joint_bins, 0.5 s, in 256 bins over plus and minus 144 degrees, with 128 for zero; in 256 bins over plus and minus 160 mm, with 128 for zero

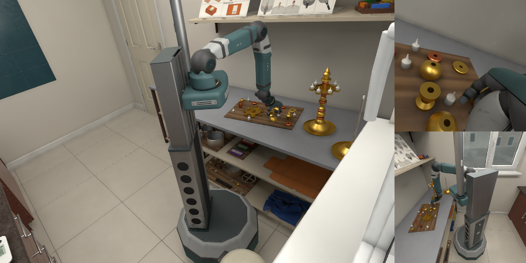R joints -44 74 104 -37 22, 411 371 55, -11 21 -97, 90 44 0, 40, tips 15 9 124, 15 84 126, 6 44 74. Torso joints 810. Base. Camera 244 -1036 865, -21 82 -53, 98 15 -15

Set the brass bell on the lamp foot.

128 133 124 127 128 106 128 128 128 128 128 128 128 128 128 128 128 128 128
